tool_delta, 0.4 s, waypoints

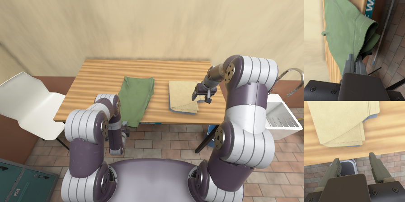R 285 617 488, 0 99 17, 100 1 -1, 67. L -180 796 410, 1 47 88, -5 88 -47, 7. Base. Camera 1608, 0 80 60, 100 0 0

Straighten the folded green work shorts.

R500500500500500501499 L501507495500500500568 B500500500
